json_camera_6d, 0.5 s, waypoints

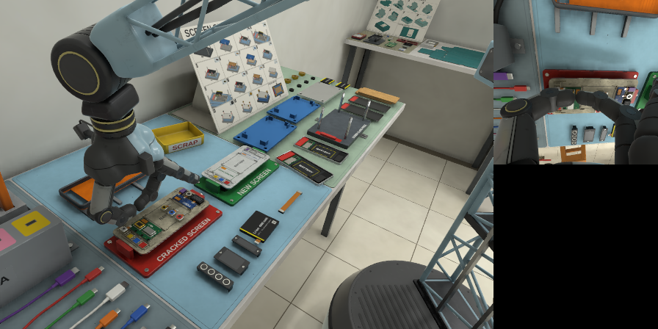R -199 83 604, -4 77 63, 57 -50 65, 0, tips 0 -13 157, 30 122 160, 0 10 159, -30 121 161. Camera 1285, 10 -82 -56
{"arm": {"position": [-0.199, 0.083, 0.604], "rotation": [-0.819, -0.386, 0.424, 0.572, -0.501, 0.649], "gripper": 0.000, "thumb": [0.000, -0.013, 0.157], "index": [0.030, 0.122, 0.160], "middle": [0.000, 0.010, 0.159], "ring": [-0.030, 0.121, 0.161]}}

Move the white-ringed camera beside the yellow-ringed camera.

{"arm": {"position": [-0.216, 0.105, 0.588], "rotation": [-0.824, -0.381, 0.419, 0.566, -0.507, 0.650], "gripper": 0.007, "thumb": [0.000, -0.016, 0.157], "index": [0.030, 0.124, 0.157], "middle": [0.000, 0.014, 0.160], "ring": [-0.030, 0.124, 0.158]}}
